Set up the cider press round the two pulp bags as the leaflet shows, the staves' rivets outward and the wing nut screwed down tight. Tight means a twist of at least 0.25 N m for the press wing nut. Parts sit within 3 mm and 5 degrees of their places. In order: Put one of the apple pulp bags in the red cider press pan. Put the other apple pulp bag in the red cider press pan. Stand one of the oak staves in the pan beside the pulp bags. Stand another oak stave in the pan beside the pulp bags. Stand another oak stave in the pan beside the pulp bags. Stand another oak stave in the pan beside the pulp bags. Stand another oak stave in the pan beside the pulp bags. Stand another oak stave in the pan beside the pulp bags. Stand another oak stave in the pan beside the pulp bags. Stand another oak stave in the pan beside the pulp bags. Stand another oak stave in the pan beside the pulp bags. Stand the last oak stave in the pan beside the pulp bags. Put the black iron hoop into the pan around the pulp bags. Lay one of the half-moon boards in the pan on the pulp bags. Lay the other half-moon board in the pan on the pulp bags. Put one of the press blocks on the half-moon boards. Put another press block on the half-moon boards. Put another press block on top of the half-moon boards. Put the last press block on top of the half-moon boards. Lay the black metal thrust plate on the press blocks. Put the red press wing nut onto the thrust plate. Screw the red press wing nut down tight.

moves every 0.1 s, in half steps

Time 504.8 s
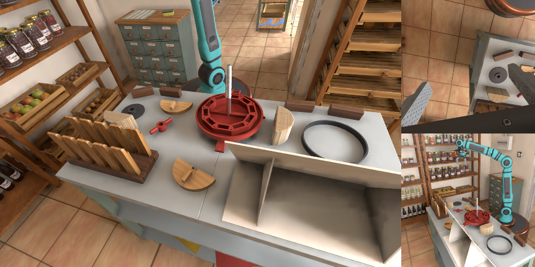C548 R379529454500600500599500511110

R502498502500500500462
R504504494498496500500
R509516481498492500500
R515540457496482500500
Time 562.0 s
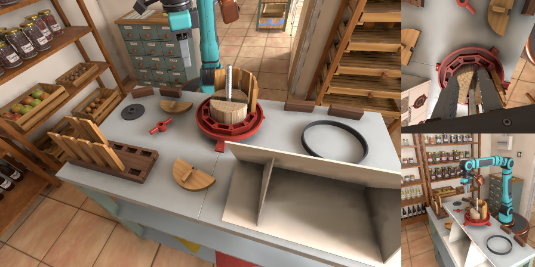C548 R480565372501600500488500599028

R370512404498528502500
R372518403500528502500
R372522403500528502500
R374526405500528502500
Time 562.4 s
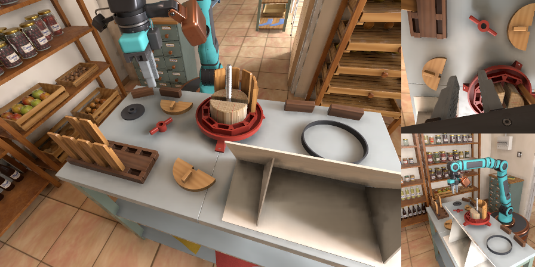C548 R458568355501600501504499600028

R374530405498526502500
R376536407498526502500
R378542407498526502500
R383552411500526500500
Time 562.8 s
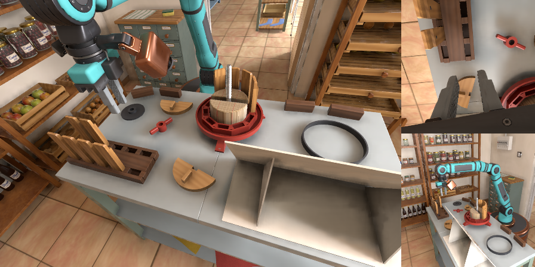C548 R438574339500600500520500598028

R391562416500524500500
R410566433498520500500
R441562455498512502500
R471544480
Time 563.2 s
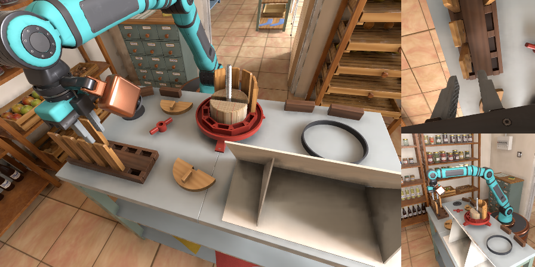C548 R423585328501600500530500595028

R492524492498502502500
R500506500
hold
hold
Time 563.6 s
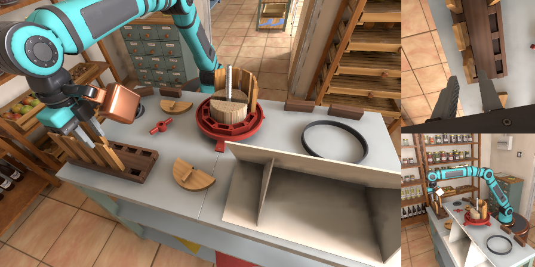C548 R422587327500600500531500595028

hold
hold
hold
R504496502
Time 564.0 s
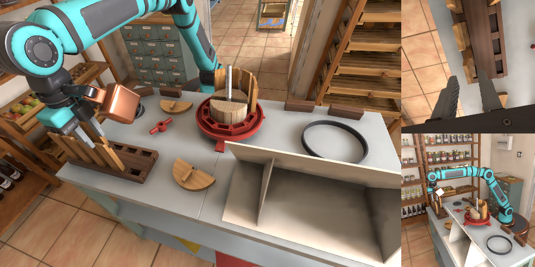C548 R422587327500600500531500595028

hold
hold
hold
hold
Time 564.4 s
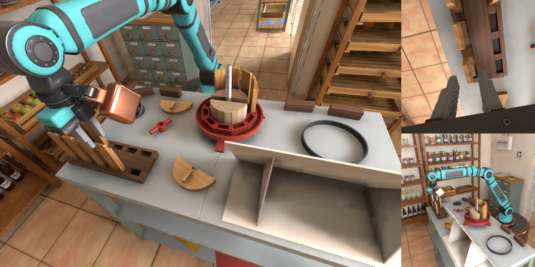C548 R423587327500600500531500595028

R500506504
R500516504502500502500
R500528504
R502534502
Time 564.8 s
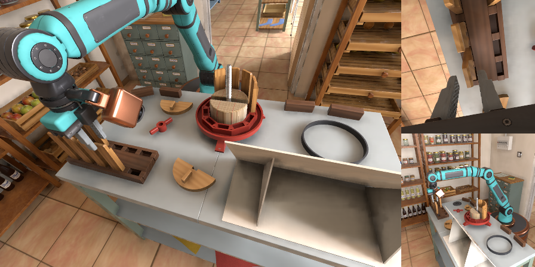C548 R423590327500600500531500595028

R502534502500500500500
R502528502
hold
R502504504500500500472
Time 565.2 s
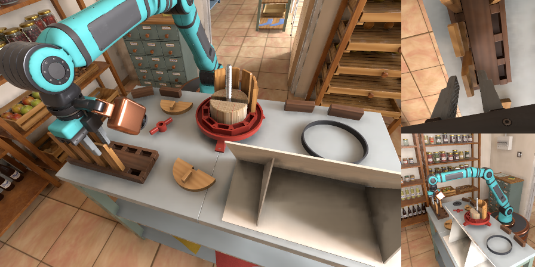C548 R423595327500600500531500595027

hold
hold
hold
R500494502
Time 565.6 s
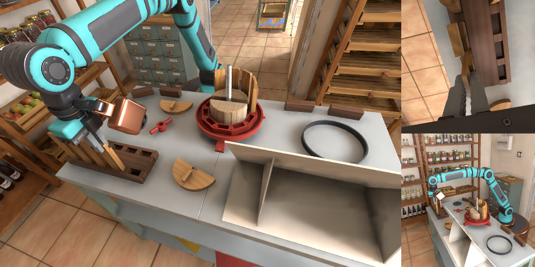C548 R423595327500600501531500595008

R500478502
R502456502
R510422501500504500500
R524394501500510500500
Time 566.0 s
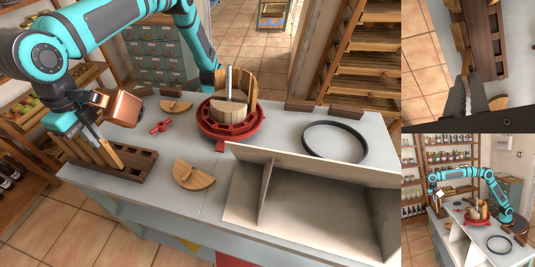C548 R423588327500600501532500595008

R554386501500524500500
R586398501500536500500
R616430499500548500500
R632458498500556500500
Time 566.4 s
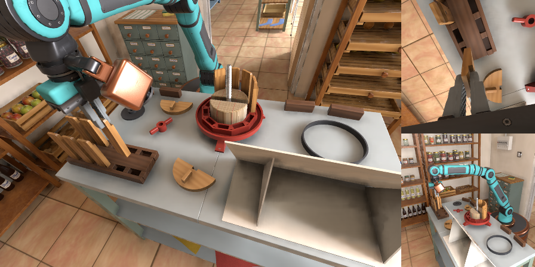C548 R437572327500600501551500586008

R638480504498560500500
R639492510498562500500
R639496518498562500500
R638498524500562500500
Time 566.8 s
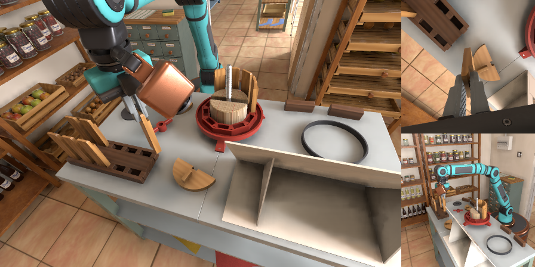C548 R460571328499600500578500562008

R636500532500562498500
R634498538500564498500
R633498544498564498500
R631498546498564500500
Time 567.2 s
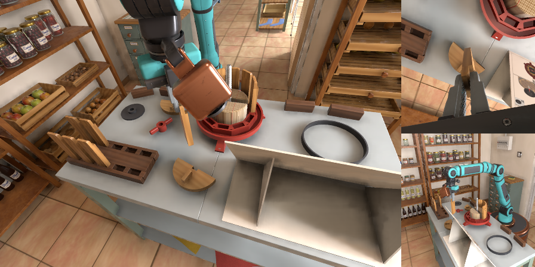C548 R483572334500600500596500529008

R631500550500564500500
R629498552500564500500
R628498557500564500500
R626500559500564500500
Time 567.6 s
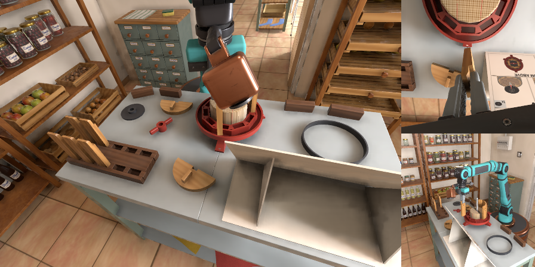C548 R504572343500600500600500492008

R624502563500564500500
R618506567500564500500
R606512572500564500500
R587518575500560498500
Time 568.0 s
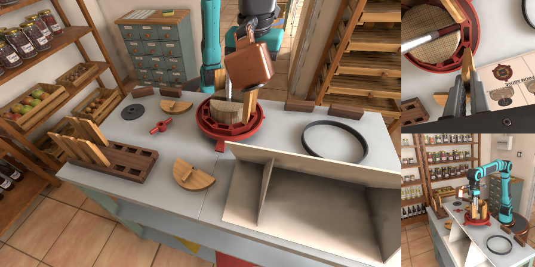C548 R524574354499600500590501456008

R550522567500544498500
R517520553500528498500
R498514532500512500500
hold
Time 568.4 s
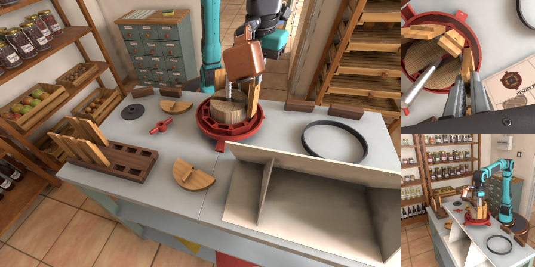C548 R528577363500600500581500441008

hold
hold
R498496502
hold
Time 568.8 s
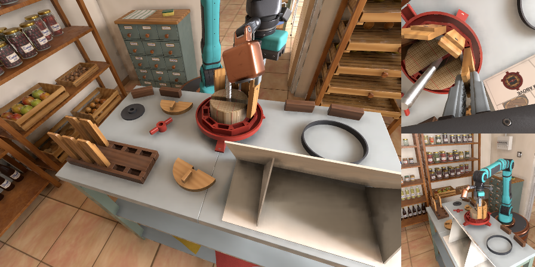C548 R527577363500600500581500441008

hold
R498496502
R496498502
hold
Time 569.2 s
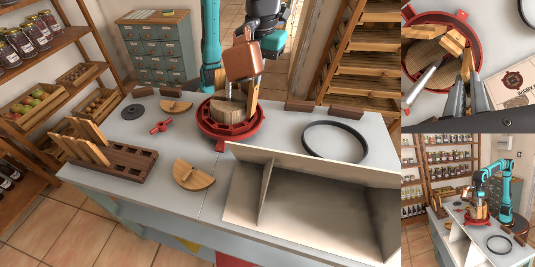C548 R527577363500600500581500441008

hold
hold
R498508502
R496518502
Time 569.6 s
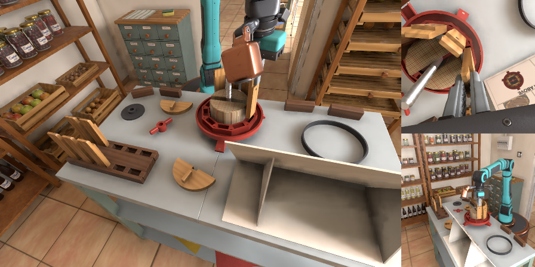C548 R527578363500600500581500441008

R496526502500500498500
R498526502
R500528502
R500530502
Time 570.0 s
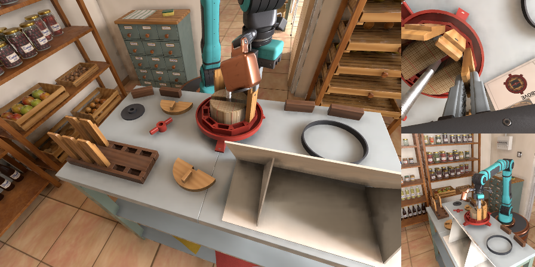C548 R527583363501600500581499441008

R498528502
R498522502
R498512502
hold
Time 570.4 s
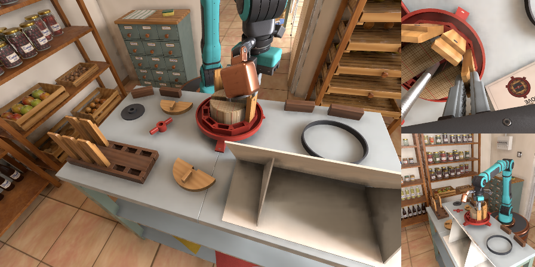C548 R526587363501600500581499441008

hold
hold
R500502502500500500520
hold
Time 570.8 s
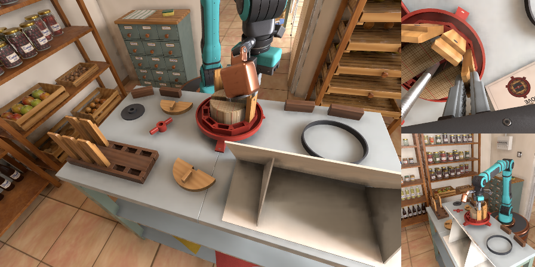C548 R526587363501600500581499441018

hold
hold
R500486502
R500470502
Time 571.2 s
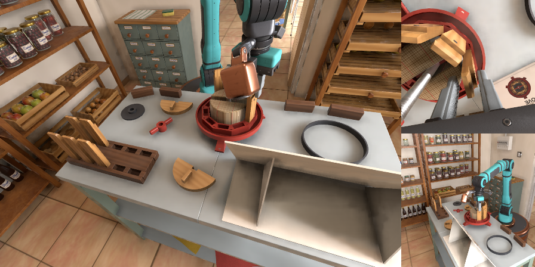C548 R527587363501600500581499441028

R496444500
R490416501500502500500
R470398494500510500500
R441390487500520500500
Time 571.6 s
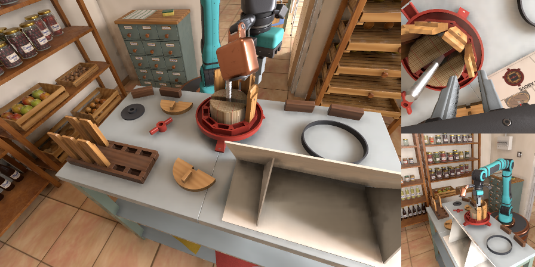C548 R525576362501600500580499440028

R407406477500528500500
R380432471500536500500
R366460466500540502500
R358484464500544502500
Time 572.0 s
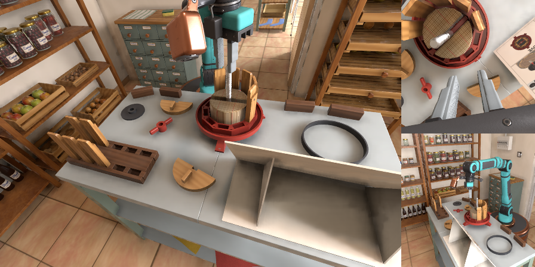C548 R505562357501600499565499424028

R358498466500544502500
R356510466500544502500
R358518466500544502500
R358524466500542502500
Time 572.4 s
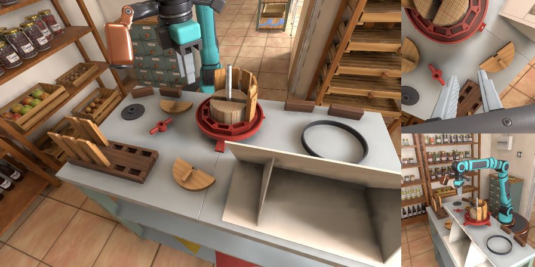C548 R484563352501600499547499412028

R360530466500542502500
R360532466500542502500
R360534464500544502500
R362536466500544500500
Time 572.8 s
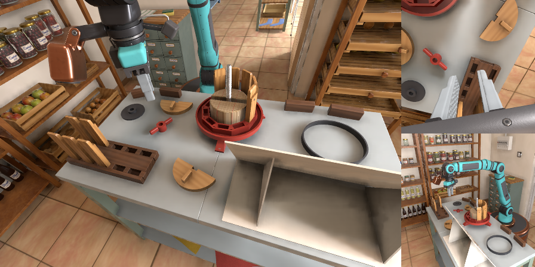C548 R457569344500600500520500402028

R362538466500542500500
R362536466500542502500
R362538466500542502500
R364540466500542502500
